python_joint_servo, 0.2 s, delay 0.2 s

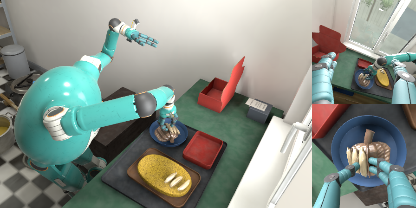R joints 134 29 -107 88 -72 58 52, 502 74 66, 12 8 -99, -87 -46 -14, 20, tips 0 -18 145, 12 19 146, -12 19 147. L joints 15 69 76 139 -76 72 -53, 363 322 410, 85 -49 -18, -42 -84 34, 126, tips 0 75 145, 12 -74 147, -12 -74 147. Torso joints 402. Base. Camera 439 -921 986, -1 79 -62, 100 6 6
right.servo_j([2.345, 0.504, -1.865, 1.532, -1.252, 1.013, 0.911])
right.gripper.move(0.020)
right.move_thumb(0.000, -0.018, 0.145)
right.move_index(0.012, 0.019, 0.146)
right.move_middle(-0.012, 0.019, 0.147)
left.servo_j([0.263, 1.200, 1.323, 2.418, -1.334, 1.253, -0.930])
left.gripper.move(0.126)
left.move_thumb(0.000, 0.075, 0.145)
left.move_index(0.012, -0.074, 0.147)
left.move_middle(-0.012, -0.074, 0.147)
torso.move(0.402)
base.move(0.000, 0.000, 0.000)

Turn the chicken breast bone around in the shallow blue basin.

right.servo_j([2.385, 0.473, -1.910, 1.515, -1.222, 1.009, 1.159])
right.gripper.move(0.005)
right.move_thumb(0.000, -0.013, 0.144)
right.move_index(0.012, 0.016, 0.145)
right.move_middle(-0.012, 0.013, 0.145)
left.servo_j([0.264, 1.204, 1.326, 2.416, -1.333, 1.253, -0.928])
torso.move(0.401)
